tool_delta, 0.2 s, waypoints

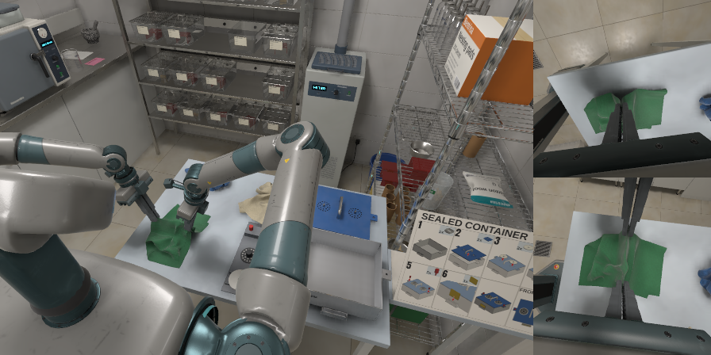R -256 836 658, -27 96 10, 31 -1 95, 4. L -386 837 696, 28 96 -9, 31 0 95, 4. Base. Camera 912, 1 68 74, 100 -2 0

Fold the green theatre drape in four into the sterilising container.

R508500464500500498501 L487499466500500498500 B500500500
